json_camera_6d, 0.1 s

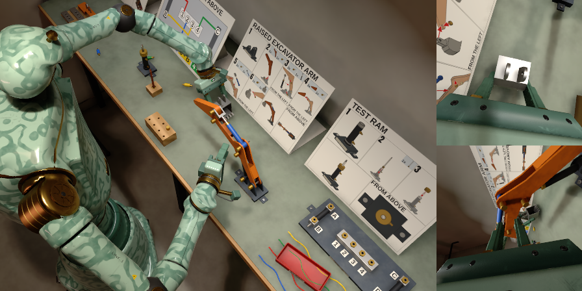R 20 16 1269, 34 -71 62, -5 64 77, 24. L 2 -161 1554, 32 80 51, -77 53 -34, 56. Base. Camera 1267, 0 -54 -84
{"right": {"position": [0.020, 0.016, 1.269], "rotation": [0.938, 0.295, -0.181, -0.054, 0.640, 0.767], "gripper": 0.024}, "left": {"position": [0.002, -0.161, 1.554], "rotation": [0.546, 0.287, -0.787, -0.774, 0.532, -0.343], "gripper": 0.056}, "base": [0.000, 0.000, 0.000]}

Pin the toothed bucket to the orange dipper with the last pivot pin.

{"right": {"position": [-0.014, -0.007, 1.291], "rotation": [0.923, 0.385, -0.015, -0.278, 0.691, 0.667], "gripper": 0.024}, "left": {"position": [-0.018, -0.169, 1.528], "rotation": [0.536, 0.274, -0.799, -0.780, 0.524, -0.343], "gripper": 0.046}, "base": [0.000, 0.000, 0.000]}
